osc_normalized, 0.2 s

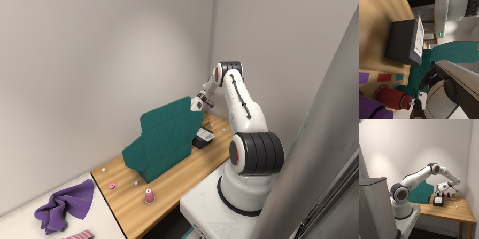R 625 -208 87, 52 57 -64, -73 68 1, 16, tips 24 40 155, 25 91 157, 9 62 95, -14 59 84, -30 57 76. Base. Camera -63 377 675, 65 -54 -53, -64 -77 -1

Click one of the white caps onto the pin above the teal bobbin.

[-0.004, 0.010, 0.058, 0.000, 0.000, 0.000, 0.73, 0.000, 0.014, 0.000, 0.000, -0.002, -0.006, 0.000, -0.007, 0.041, -0.006, 0.011, 0.027, 0.000, 0.000, 0.006, 0.000, 0.000, 0.000]
